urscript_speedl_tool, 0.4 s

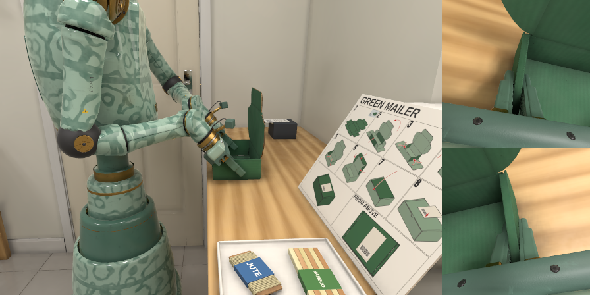R 58 317 802, 70 72 4, 5 0 -100, 9. L 47 303 1021, 71 70 3, 5 -1 -100, 10. Base. Camera 346, 0 29 96, 100 0 0

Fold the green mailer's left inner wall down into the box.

speedl(in_tool([0.000, 0.000, 0.000, 0.00, 0.00, 0.00]), a=5) # right
rq_move(255) # right
speedl(in_tool([-0.001, 0.003, -0.002, -0.50, 0.01, -0.50]), a=5) # left
rq_move(255) # left
set_base([0.000, 0.000, 0.000])
